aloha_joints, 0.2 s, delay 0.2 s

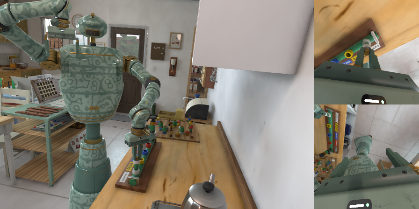R joints 131 38 -89 109 -97 129 -150, 316 -148 571, 0 0 -100, 0 -100 0, 110. L joints 75 17 -97 51 109 -85 75, 559 165 140, 0 0 -100, 24 -97 0, 15. Torso joints 546. Base. Camera 1340 -70 619, -90 36 -26, 35 93 8
[1.311, 0.288, -1.685, 0.890, 1.910, -1.492, 1.308, 0.14, 2.285, 0.664, -1.545, 1.906, -1.701, 2.259, -2.626, 1.00, 0.546, 0.000, 0.000, 0.000]

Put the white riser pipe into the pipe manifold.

[1.287, 0.271, -1.682, 0.853, 1.892, -1.469, 1.282, 0.00, 2.285, 0.664, -1.546, 1.906, -1.701, 2.259, -2.626, 1.00, 0.546, 0.000, 0.000, 0.000]
